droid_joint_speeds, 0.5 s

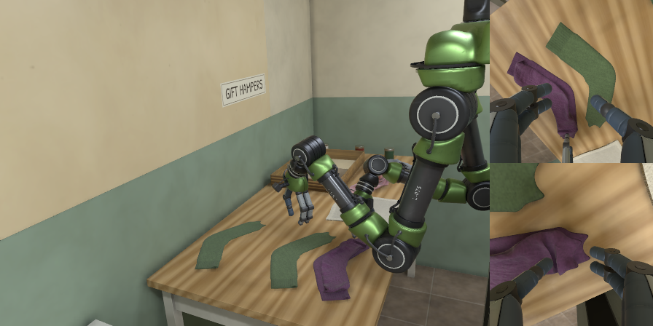R joints -15 -22 134 29 -83 136, 331 -100 831, 0 1 -100, -46 -89 0, 50, tips 0 -34 146, 12 33 147, -12 33 146. L joints -8 8 132 16 -102 163, 476 133 972, 0 1 -100, 83 -56 0, 52, tips 0 35 145, 12 -35 147, -12 -34 147. Torso joints 582. Base. Camera 38 1169 1500, 49 -82 -29, -87 -48 -8

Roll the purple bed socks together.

[-0.01, 0.00, -0.07, 0.03, 0.03, -0.08, 0.67, 0.000, 0.011, -0.002, 0.000, -0.009, -0.001, 0.000, -0.009, -0.001, 0.00, 0.00, 0.00, 0.00, 0.00, 0.00, 0.59, 0.000, 0.000, 0.000, 0.000, 0.000, 0.000, 0.000, 0.000, 0.000, 0.000, 0.000, 0.000, 0.000]
